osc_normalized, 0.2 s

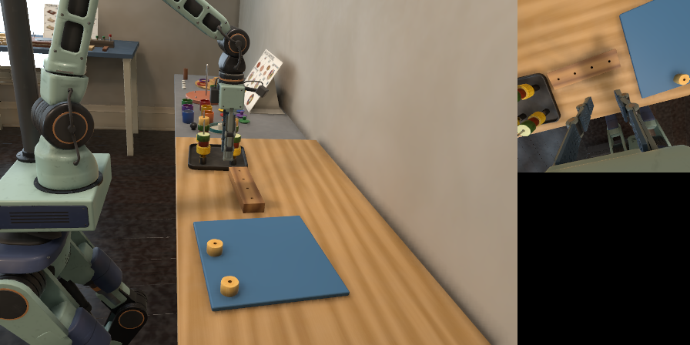R 413 92 162, 1 1 -100, 0 -100 -1, 50. Base. Camera 278 -940 578, 20 89 -42, 98 -17 9

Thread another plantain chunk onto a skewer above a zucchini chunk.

[-0.053, -0.287, -0.086, 0.000, 0.000, 0.000, 0.27, 0.000, 0.000, 0.000]
